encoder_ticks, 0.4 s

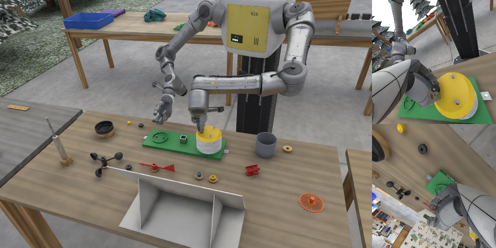R joints 12 48 -50 114 -16 -40 -113, 622 -218 129, 94 30 16, 15 6 -99, 19, tips 16 33 134, 26 68 136, 6 69 135, -11 43 71. L joints 68 30 -67 82 110 -81 -81, 578 11 118, 0 0 -100, 77 64 0, 16, tips 16 -35 133, 25 -66 135, 7 -68 135, -11 -44 64. Torso joints 792. Base. Camera 1369 545 847, -64 -50 -59, -57 82 -7
2186,2598,1481,3348,1869,1596,768,19,16,33,134,26,68,136,6,69,135,-11,43,71,2819,2384,1286,2985,3296,1130,1128,16,16,-35,133,25,-66,135,7,-68,135,-11,-44,64,792,0,0,2048

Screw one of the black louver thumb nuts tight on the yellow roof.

2185,2599,1481,3350,1867,1595,768,19,15,33,134,26,69,135,6,68,135,-11,44,70,2870,2314,1248,2888,3321,987,903,1,18,-66,120,22,-49,129,6,-51,128,-11,-45,61,792,0,0,2048
